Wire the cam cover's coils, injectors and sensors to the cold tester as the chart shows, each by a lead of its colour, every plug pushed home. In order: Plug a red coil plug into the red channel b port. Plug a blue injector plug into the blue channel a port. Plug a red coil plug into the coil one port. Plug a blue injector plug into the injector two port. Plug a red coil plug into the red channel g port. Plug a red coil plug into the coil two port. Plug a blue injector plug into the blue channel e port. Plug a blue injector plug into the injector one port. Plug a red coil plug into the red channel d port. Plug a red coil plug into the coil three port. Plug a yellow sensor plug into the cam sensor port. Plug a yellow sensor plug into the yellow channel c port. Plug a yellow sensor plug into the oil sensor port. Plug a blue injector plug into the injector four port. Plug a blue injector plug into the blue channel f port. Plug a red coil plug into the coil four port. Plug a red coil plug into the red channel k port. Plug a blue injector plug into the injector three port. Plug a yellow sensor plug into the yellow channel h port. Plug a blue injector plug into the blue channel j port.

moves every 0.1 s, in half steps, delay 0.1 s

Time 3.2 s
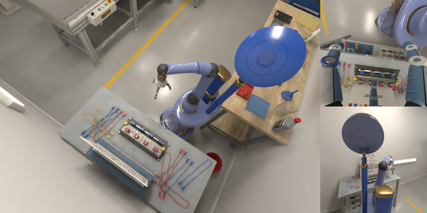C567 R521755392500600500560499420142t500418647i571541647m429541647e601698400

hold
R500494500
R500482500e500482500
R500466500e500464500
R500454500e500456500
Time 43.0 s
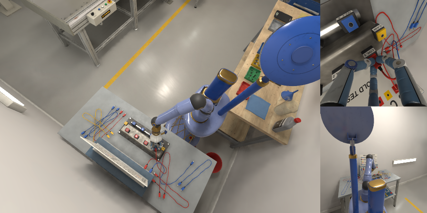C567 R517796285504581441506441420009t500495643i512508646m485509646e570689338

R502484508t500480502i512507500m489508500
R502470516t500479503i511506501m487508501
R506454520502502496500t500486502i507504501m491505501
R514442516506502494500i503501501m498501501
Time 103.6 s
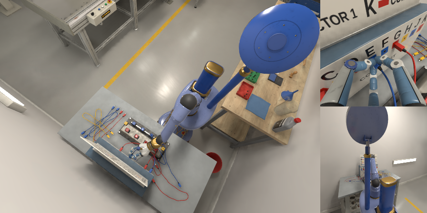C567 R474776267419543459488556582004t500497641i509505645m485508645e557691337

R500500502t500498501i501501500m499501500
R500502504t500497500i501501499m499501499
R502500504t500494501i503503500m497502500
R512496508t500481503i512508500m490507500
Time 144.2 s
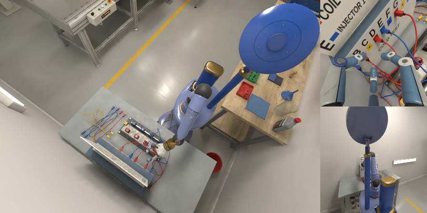C567 R508767265430561462524570568040t500472647i525514647m475514646e576680348

R587522437490522496500
R563540427490522496500
R537556418490522496500
R513568416490520498500
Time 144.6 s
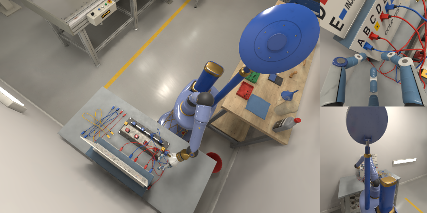C567 R526772252427561469537574557040t500472647i525514647m475514646e578685335

R497574420488520500500
R485576424488520500500
R479578424486520500500
R475580428486518500500
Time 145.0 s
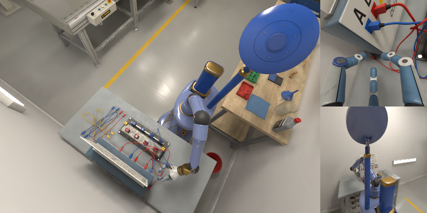C567 R526787234423560477547577544040t500472647i525514647m475514646e577702313

R475582434486518500500
R473582444486516500500
R473578454488514502500
R474566472492508502500
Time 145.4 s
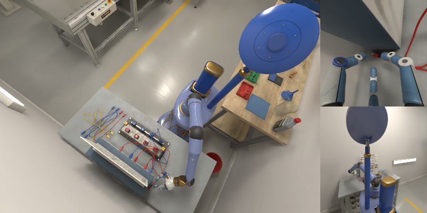C567 R521805220421559484553580529040t500472647i525514647m475514646e575725298

R480550484496502502500
R488526494
hold
hold
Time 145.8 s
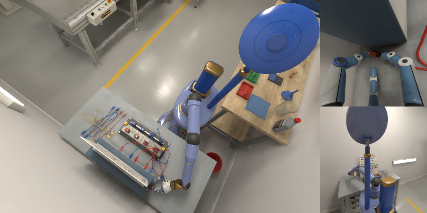C567 R517816215419558486553581524040t500472647i525514647m475514646e574739293

hold
R470506496498500500500t500504500i497498500m502499500
R446512491t500506500i495497500m504498500
R454520493
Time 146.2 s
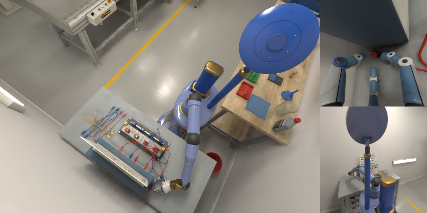C567 R515817215419557485553581524040t500472647i524514647m476514646e573739293

R476520496498500500500t500506500i495497500m504498500
R492518498t500506500i495497500m504498500
R498516500t500506500i495497500m504498500
Rt500506500i495497500m504500501
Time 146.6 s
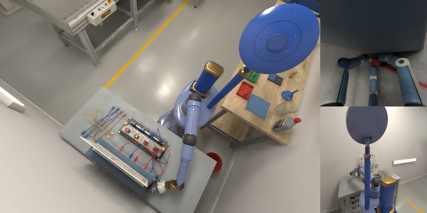C567 R508821214419557485553581523025t500480647i518511647m481509646e570745293

Rt500506500i495497500m504502501
Rt500506500i495497500m504502501
R498504502t500505500i497498500m502503501
Rt500506497i491495495m508500497
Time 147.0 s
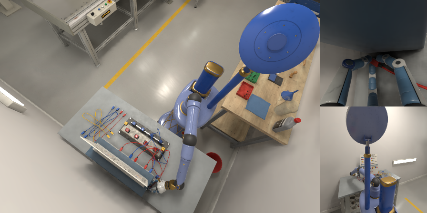C567 R508822214420557484554581523014t500487647i514508648m484505646e570745292

Rt500512492i482490488m518494490
Rt500512491i480489486m520493488
Rt500512492i479489486m522493487
Rt500516490i475486481m528490481
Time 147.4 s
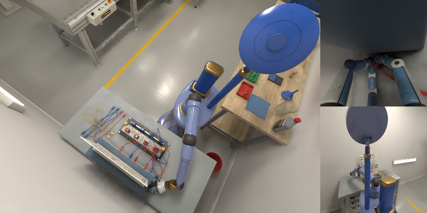C567 R508822214420557485554581523006t500493644i510505645m485503645e570746292

Rt500517489i473485479m530489479
Rm531489478
R504498502i473485479
R520490508
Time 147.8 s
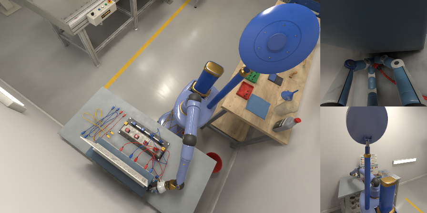C567 R508822214419557485553581523005t500494643i509505645m485502645e570746292

R540476514
R548454519500504496500e512444512
R548440521500508492500m532490477
R538434524500516484500
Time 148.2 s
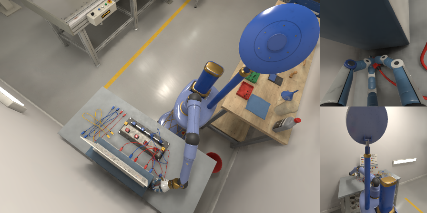C567 R515817217420558485554581522004t500495643i509505645m486502645e573737294

R532430528498526474500
R526420536496534466500
R523410544494540462500
R523406552492542460500
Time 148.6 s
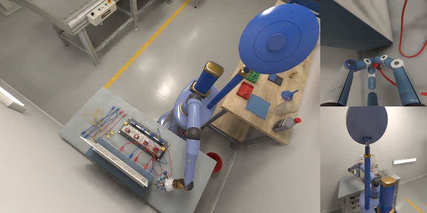C567 R523802223429571496570571510004t500495643i509505645m486502645e571724299

R519406554490544460500
R507408558488544462500
R491410562484544462500t499515490m533491476
R469418566482544464500
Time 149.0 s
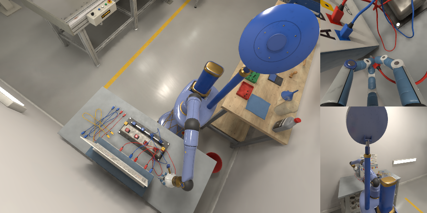C567 R528783235453588508586548481004t500495643i509505645m486502645e565711309

R449428567482546466500
R431440565480546468500
R417452563478546470500
R407462559476546472500
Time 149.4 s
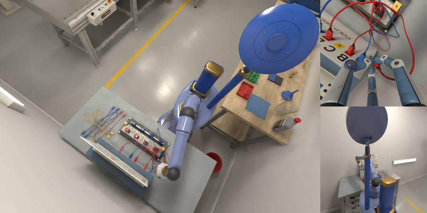C567 R519768250478597506582521447004t500495643i509505645m486502645e556701323

R403472555476548476500
R401480553474548478500
R403486555474548480500
R407492563474548484500t499514491m534492475
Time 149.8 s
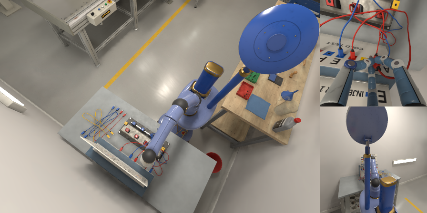C567 R499762261497600491560495420004t500495643i509505645m486502645e545699335

R413498569474548486500
R425508579474548488500
R439518587474550488500
R463528596474550490500
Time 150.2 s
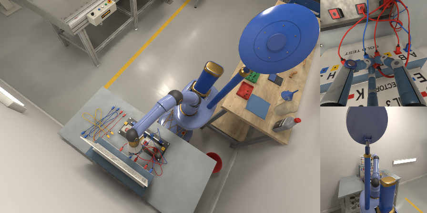C567 R481762276501596472526473407004t500495643i510505645m486502645e538697348

R487538600474550492500
R507548596476550494500
R517556588476550494500
R519560574480546494500
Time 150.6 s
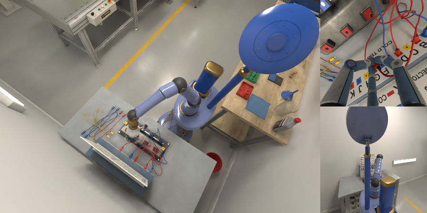C567 R476770296493589454488454412004t500495643i510505645m486502645e545688365

R515562560484540494500
R512558540488532496500t499513492i473486479m535492474
R506554526492522498500t499513492
R504546512496510500500
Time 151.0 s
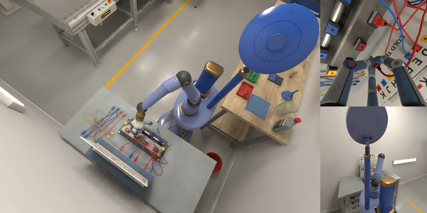C567 R479783308481582447461444427004t500495643i510505645m486502645e549685373

R502538502
R500522500
hold
R500500500
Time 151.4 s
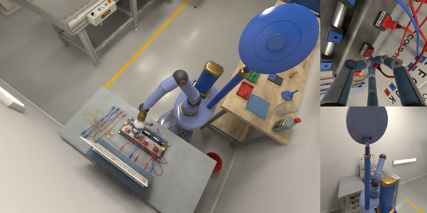C567 R479791310479581446458442430004t500495643i510505645m486503645e545687375

Rt499513492m535491473
R502500498502500500500t499513492
R504504492506500498500t499513492
R506506488510500500500t499513492
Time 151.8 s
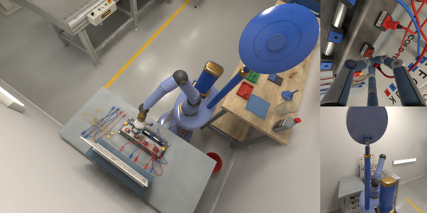C567 R479791310479582447458443429004t500495643i510505645m486502645e545687375

R504506492508500500500t499512492m535491472
R502504498504502500500t499512492
Rt499512492
Rt499512493m536491472
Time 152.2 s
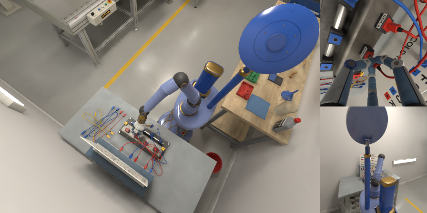C567 R480793308478584451457447427004t500495643i510505645m486502645e546687371

Rt499512493
Rt499512493
R500502500t499512492m536491471
R500504502t499512493
